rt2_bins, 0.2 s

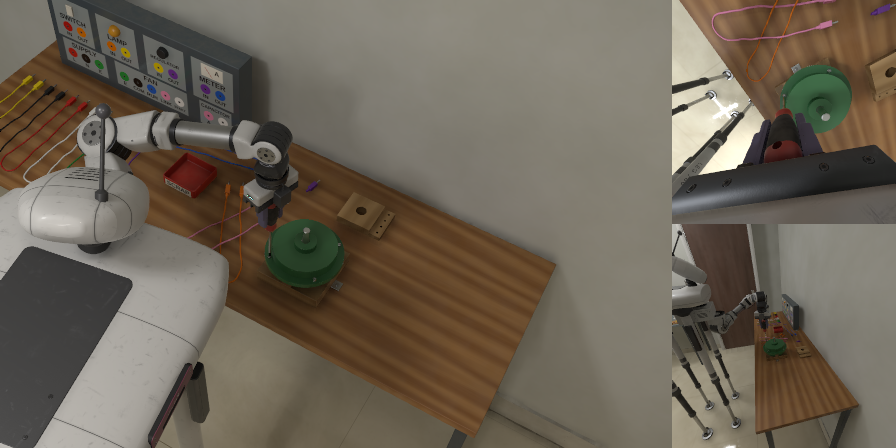R 557 -147 222, 0 0 -100, 89 -45 0, 32. Base. Camera -461 -525 1569, 61 14 -78, 32 -94 8

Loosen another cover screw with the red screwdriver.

0 129 128 128 128 128 37 255 128 128 128
